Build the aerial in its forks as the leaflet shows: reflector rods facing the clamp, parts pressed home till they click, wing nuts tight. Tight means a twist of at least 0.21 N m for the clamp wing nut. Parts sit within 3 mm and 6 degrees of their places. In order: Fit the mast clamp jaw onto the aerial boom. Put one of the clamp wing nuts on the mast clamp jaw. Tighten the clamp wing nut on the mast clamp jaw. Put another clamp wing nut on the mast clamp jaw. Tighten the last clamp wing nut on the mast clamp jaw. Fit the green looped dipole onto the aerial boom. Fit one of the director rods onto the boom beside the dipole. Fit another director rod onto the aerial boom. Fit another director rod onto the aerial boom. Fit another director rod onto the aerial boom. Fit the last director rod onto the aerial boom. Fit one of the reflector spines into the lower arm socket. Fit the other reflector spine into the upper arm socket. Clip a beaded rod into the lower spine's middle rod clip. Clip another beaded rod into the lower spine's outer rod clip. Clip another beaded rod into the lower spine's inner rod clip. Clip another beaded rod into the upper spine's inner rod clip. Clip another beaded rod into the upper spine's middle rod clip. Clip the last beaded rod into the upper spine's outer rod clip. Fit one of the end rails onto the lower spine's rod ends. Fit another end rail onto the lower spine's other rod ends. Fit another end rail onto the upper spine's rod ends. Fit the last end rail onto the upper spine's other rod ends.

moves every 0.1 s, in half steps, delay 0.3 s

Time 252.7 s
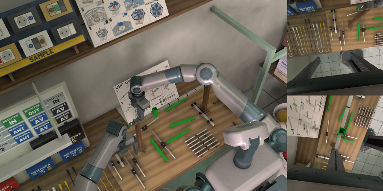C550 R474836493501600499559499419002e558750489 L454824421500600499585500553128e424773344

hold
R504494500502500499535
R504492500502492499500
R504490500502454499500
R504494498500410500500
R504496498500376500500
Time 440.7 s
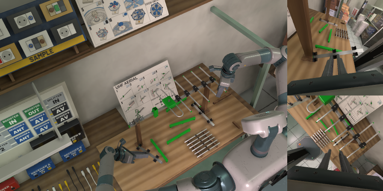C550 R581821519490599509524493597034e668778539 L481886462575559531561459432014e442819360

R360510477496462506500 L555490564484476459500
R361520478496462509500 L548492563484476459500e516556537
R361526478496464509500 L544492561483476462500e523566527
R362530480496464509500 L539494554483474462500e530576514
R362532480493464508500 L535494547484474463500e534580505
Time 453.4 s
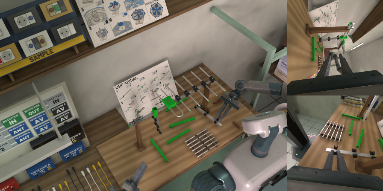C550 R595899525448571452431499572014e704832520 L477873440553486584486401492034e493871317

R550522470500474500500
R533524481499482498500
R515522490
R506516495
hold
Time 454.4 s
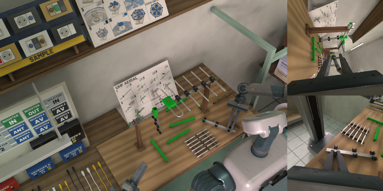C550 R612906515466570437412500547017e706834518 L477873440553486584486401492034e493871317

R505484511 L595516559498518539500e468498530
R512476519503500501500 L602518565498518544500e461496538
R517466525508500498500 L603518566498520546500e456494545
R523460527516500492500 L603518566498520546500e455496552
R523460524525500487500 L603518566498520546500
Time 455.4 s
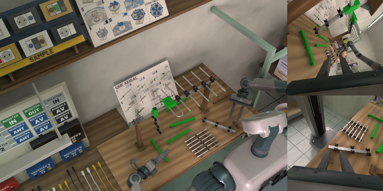C550 R617898521471579446412499547036e710826518 L512880462569518570533406492034e481871332

R524462517541500479500 L597518567498518546500
R522462518541500479500 L599518566498518546500e507532642
R522462516538498478500 L597518567498518546500e520532654
R522464516537498479500 L597518567498520546500e529528663
R517470512530500485500 L593518569498518546500e535518666
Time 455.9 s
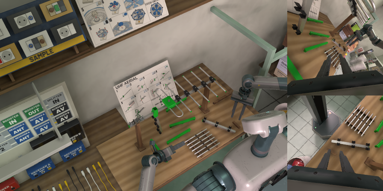C550 R621891525485595473411499546036e713819518 L533884477569542559561422486034e475874355

R511478508523500488500 L593516569498518546500e543510669
R506486504 L594516567498518546500e553500671
L594516567497520547500e561492669
R502496499502500499500 L593516567498520546500
L593514567498520546500
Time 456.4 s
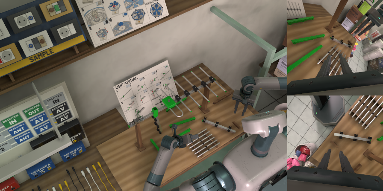C550 R626884528498600498411499545036e711817520 L554889492558564550580445476034e481880388

L592514566498518546500
L590512567498518546500
R498498496 L586512564498518544500
L582510559498518541500
L565508548500514531500
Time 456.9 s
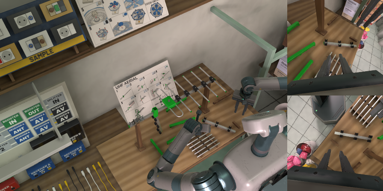C550 R626884528500600500411500545036e711816520 L576893508538583541590477463034e500874428

L546504533500510522500
L522500516
L509498504501502506500
hold
hold
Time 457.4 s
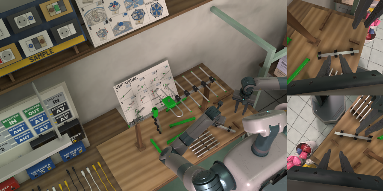C550 R626884528499600500411500545036e710817520 L590895519521590537589498454034e513867445

hold
hold
hold
hold
hold
R500498496 L498498496
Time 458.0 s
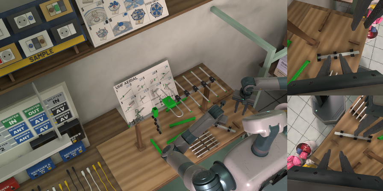C550 R626884528499600500411500545036e711817520 L591895520519591537588500453034e515866447

R499498494
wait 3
L498510496
L498522496
L498540496
L498548496
L498546496
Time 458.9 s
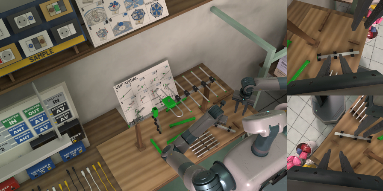C550 R626884528499600500411500545036e710817520 L591896520519591537588500453034e515866446

L501534497
L501520497502502499500
hold
hold
L499498498500500500466
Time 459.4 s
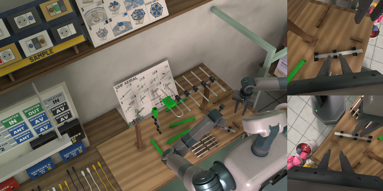C550 R626884528499600500411500545036e710817520 L591905519519591537588500453034e515869443

hold
hold
hold
hold
hold
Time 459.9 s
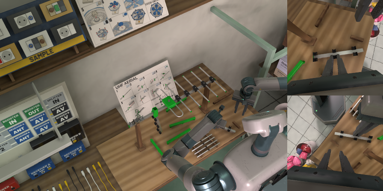C550 R626884528499600500411500545036e710817520 L591906520520591537588500453014e515870443

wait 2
L500486496
L500472496
L504446491503502501500
L509424482505508502500
L517404467510516506500
L524394454514526511500
L526394444520534512500
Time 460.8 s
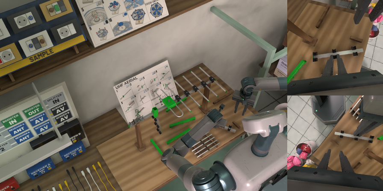C550 R626884528499600500411500545036e710817520 L591901519520590538588501452014e515868445

L523400444522538511500
L513408446523540511500
L503416453522542509500
L495422460523542506500
L489426465524542503500
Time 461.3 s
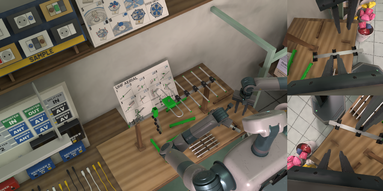C550 R626884528499600500411499545036e710817520 L596882511521587544577512438014e512861450

L481428471524542503500
L476428474526542503500
L470428477527542500500
L467426479526542498500
L462424483528542497500
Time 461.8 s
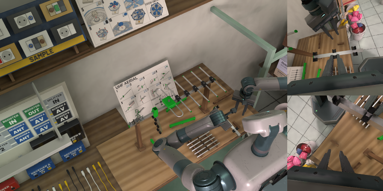C550 R626884528499600500411499545036e710817520 L595865503532580551555528421014e502853451

L459422485527542495500
L453420488529540494500
L450418490529540494500
L446416491530540494500
L445416494530540494500
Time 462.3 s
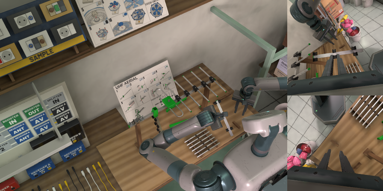C550 R626884528499600500411499545036e711817520 L587849499549570553529544415014e484845444

L440416497530538494500
L434416498530538494500
L426416500531538491500
L420416502533538490500
L413418506533536490500e472502449
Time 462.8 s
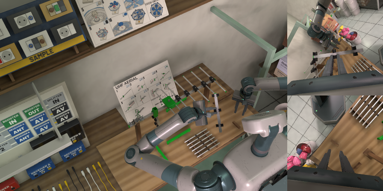C550 R626884528499600500411499545036e711816520 L576832498566556549507561421014e467837431

L408422509534536492500
L398428511534536492500
L390434513536534491500
L382440515536534491500
L376448516534532492500
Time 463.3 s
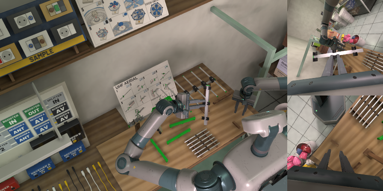C550 R626884528499600500411499545036e711816520 L559815499582541540491577437014e458834419

L372458518532530493500
L369468520530528494500
L367480520530526494500
L367488520529524494500
L370498521527522495500e510458546
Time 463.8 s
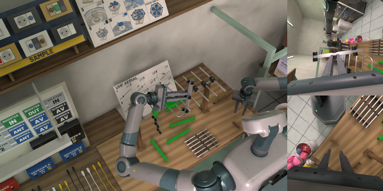C550 R626884528499600500411499545036e711816520 L534803504592527527484591462014e458835418

L378502520524520494500e510448551
L400506515519516497500
L430506508513510498500
L462504504
hold
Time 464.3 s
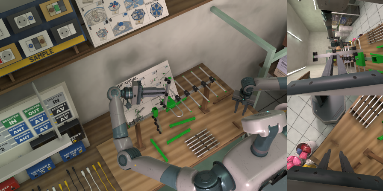C550 R626884528500600500411500545036e711817520 L502800509598516514485598486014e461827428

hold
hold
hold
hold
hold
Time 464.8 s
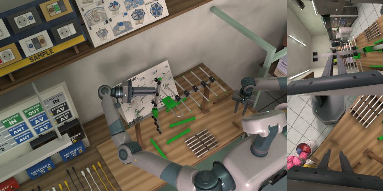C550 R626884528499600500411500545036e711817520 L495801510598516512486599491014e461824431

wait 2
L500504496500502500500
L497510495500504500500
L497512495
L497510495
L500508496
L499508494
L500508496
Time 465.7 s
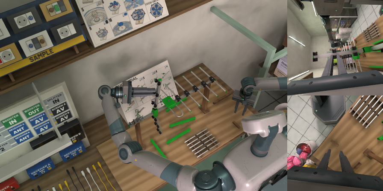C550 R626884528500600500411500545036e711817520 L495803510598516510485598491014e462824431

L497508495
L498508496
L498508496
L500508496
L500508496
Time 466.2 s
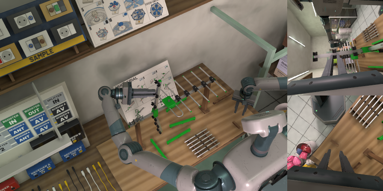C550 R626884528499600500411500545036e711817520 L495805510598516510485598491014e462825431

L500508496
L497508495
L497508495
L497506495
L500504496
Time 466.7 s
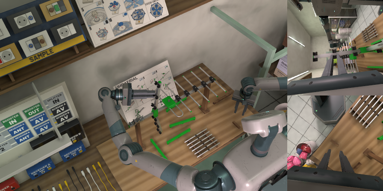C550 R626884528500600500411500545036e711817520 L495807510598516510485598490014e462826431

hold
hold
L500504496
L498508496
L498514496
L498520496
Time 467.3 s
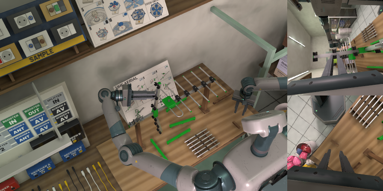C550 R626884528499600500411500545036e711817520 L494808510598516510485598491014e462827430

L498524496
L497524495
L497526495
L496528496
L496530496
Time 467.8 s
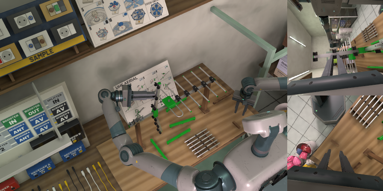C550 R626884528499600500411499545036e711817520 L494809510598514511486599491014e462828430

hold
hold
hold
R485504488496504502500 L497526495498500505500
R470510472491508505500e482508509 L497522495500500504500
R445522449485516510500 L498516496499500503500
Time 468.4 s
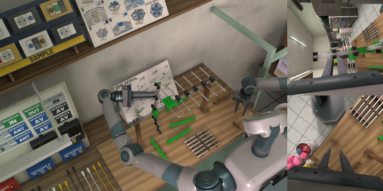C550 R626884528499600500411499545036e711817520 L494809510599513511488599492014e463828430

R424528429480524514500 L498512496501500502520
R406534413476528519500 L498510496
R398534406472530521500
R398534401471532522500 L500492496
R400534400468532521479 L499492494
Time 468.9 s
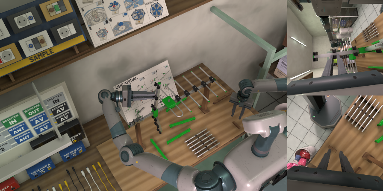C550 R619887521494600493415499552036e707820522 L494810510599514511487599491026e463829430

R400532400471532522500e454564498 L486494494500500500500
R400530400472532521500e459566494 L470494490
R410524398478532522500e466566486 L461498480
R422516400484532522500e474566480 L461500459
R446506415491526518500 L471506430
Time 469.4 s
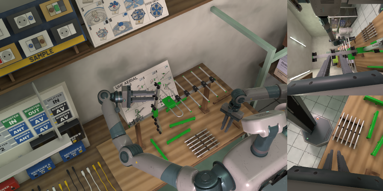C550 R595896499475593475431501572015e695836523 L493810509598514511487599492034e462828430

R466498437497520513500 L482512399
R484496463 L489520378
L491522368e469558381
L493524362e472550375
R502500499 L495524361e477542370
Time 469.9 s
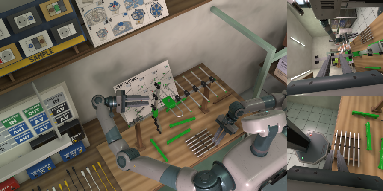C550 R581898482459587473446500584015e691846520 L486811497598514511487599492034e457834417

L495524361e483536370
L496524359e488530369
L494524360e492522369
L495524361e496514368
L495522366e500506372
